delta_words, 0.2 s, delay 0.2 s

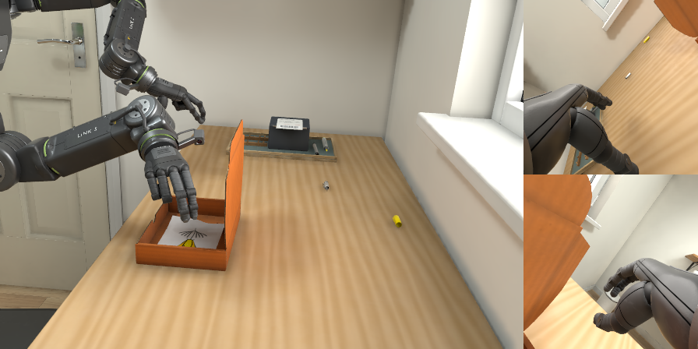R -98 319 670, 29 86 -42, 23 -49 -84, 32, tips 13 17 104, 20 61 105, 5 62 106, -8 34 55, -18 33 50. L -178 300 1134, 25 96 16, -97 26 -4, 81, tips 12 11 103, 20 -86 105, 5 -90 105, -8 -34 55, -18 -33 50. Base. Camera 443, 2 35 94, 100 -5 0

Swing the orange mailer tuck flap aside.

R down 1 near 2 tipaway 0 close 1t500500500m500500500l499500499 L near 2t500500500i500497499m500500500r500500500l500500500 B500386481
